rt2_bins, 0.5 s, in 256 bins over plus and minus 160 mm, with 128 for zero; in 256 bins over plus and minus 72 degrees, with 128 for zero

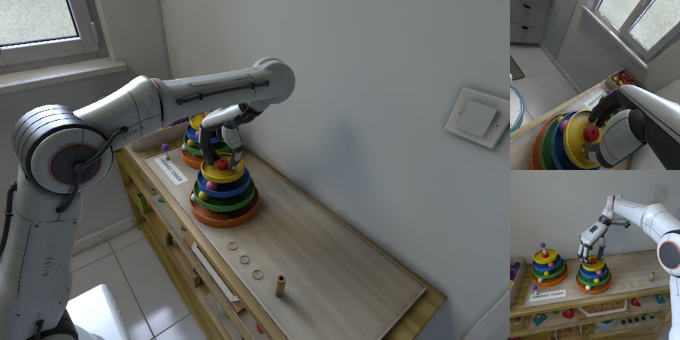R 568 178 170, 1 0 -100, -34 94 0, 44, tips 21 34 177, 34 99 178, 9 99 178, -14 57 93, -30 56 84. Base. Camera 215 -412 663, 49 62 -61, 79 -61 2

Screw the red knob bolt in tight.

0 128 128 128 128 128 128 197 128 134 128 128 123 128 128 123 128 128 128 128 128 128 128 128 128 128
